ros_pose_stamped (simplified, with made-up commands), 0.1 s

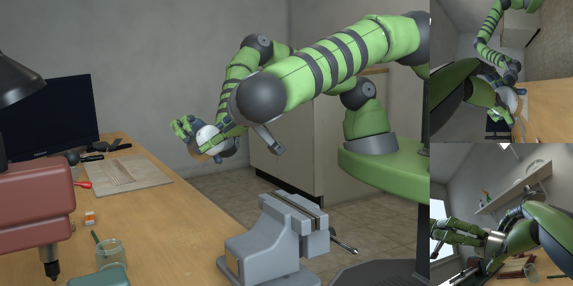R 776 96 197, 34 93 -12, 69 -16 70, 65, tips 15 -6 145, 23 74 144, 6 75 144. L 766 129 212, 38 -75 -55, 78 58 -25, 62, tips 15 -2 145, 23 -79 144, 6 -80 144. Camera 1087 915 413, -37 -90 -24, -91 40 -7
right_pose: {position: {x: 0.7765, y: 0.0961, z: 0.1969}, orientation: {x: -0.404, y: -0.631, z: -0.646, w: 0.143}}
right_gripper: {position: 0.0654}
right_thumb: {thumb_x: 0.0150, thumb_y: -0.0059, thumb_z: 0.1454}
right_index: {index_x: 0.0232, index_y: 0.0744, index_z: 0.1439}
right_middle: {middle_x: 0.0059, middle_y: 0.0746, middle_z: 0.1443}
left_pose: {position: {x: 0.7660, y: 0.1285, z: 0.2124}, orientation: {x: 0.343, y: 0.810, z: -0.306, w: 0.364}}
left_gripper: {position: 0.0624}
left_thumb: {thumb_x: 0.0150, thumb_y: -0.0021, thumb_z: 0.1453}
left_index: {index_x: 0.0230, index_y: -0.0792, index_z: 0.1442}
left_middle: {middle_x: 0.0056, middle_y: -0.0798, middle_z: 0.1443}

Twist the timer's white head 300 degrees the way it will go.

right_pose: {position: {x: 0.7763, y: 0.0966, z: 0.1966}, orientation: {x: -0.403, y: -0.634, z: -0.644, w: 0.144}}
right_gripper: {position: 0.0504}
right_thumb: {thumb_x: 0.0150, thumb_y: 0.0134, thumb_z: 0.1486}
right_index: {index_x: 0.0216, index_y: 0.0564, index_z: 0.1397}
right_middle: {middle_x: 0.0059, middle_y: 0.0645, middle_z: 0.1419}
left_pose: {position: {x: 0.7669, y: 0.1269, z: 0.2151}, orientation: {x: 0.363, y: 0.801, z: -0.300, w: 0.370}}
left_gripper: {position: 0.0474}
left_thumb: {thumb_x: 0.0140, thumb_y: -0.0255, thumb_z: 0.1475}
left_index: {index_x: 0.0210, index_y: -0.0597, index_z: 0.1399}
left_middle: {middle_x: 0.0056, middle_y: -0.0685, middle_z: 0.1418}
